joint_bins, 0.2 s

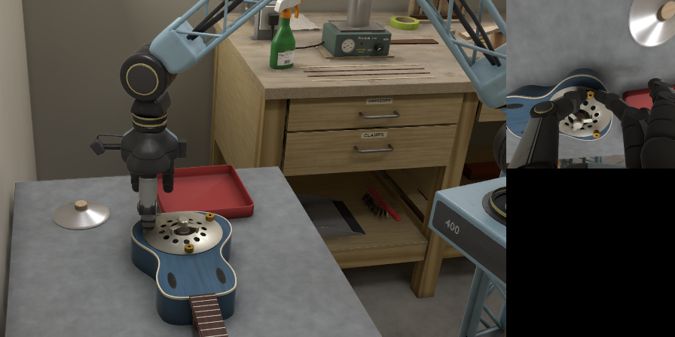R joints 24 35 -9 100 8 46 76, 643 -344 84, 0 0 -100, -38 -92 0, 11, tips 0 -18 176, 30 105 171, 0 16 177, -30 106 171. Torso joints 507. Camera 1017 730 780, -42 -78 -46, -89 45 7

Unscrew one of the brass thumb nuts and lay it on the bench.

141 127 145 129 115 126 66 0 128 128 128 128 125 130 128 128 128 128 126 129 128
